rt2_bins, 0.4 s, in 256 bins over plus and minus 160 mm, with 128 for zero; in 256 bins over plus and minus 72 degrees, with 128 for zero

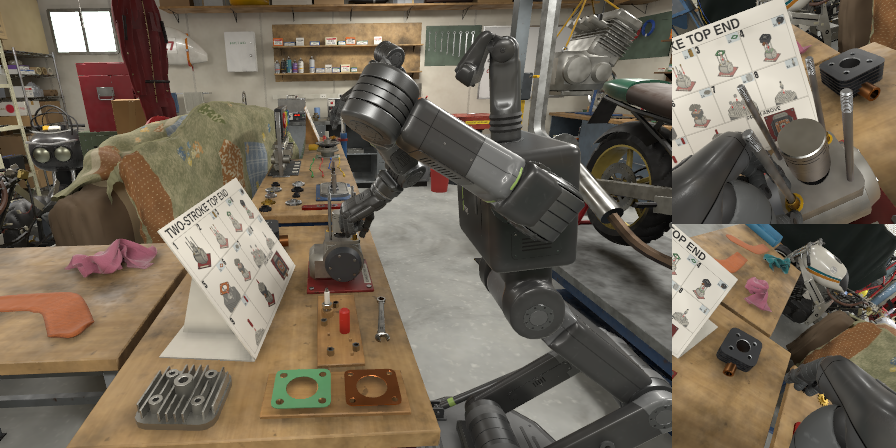R 366 -371 379, 0 0 -100, 100 0 0, 96, tips 15 -12 123, 21 106 124, 4 106 125, -13 107 122, -28 104 102. L 364 -71 140, 3 -32 -95, -99 -11 0, 10, tips 14 -29 124, 16 -65 125, 7 -43 75, -10 -41 63, -22 -40 56. Base. Camera 371 892 499, 4 -94 -33, -100 -4 -2

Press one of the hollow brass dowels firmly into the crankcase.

0 128 127 128 128 128 128 0 128 128 128 128 128 128 128 128 128 128 128 128 128 128 128 128 128 131 128 128 128 232 129 127 128 127 130 128 128 128 128 128 128 129 128 128 129 128 128 128
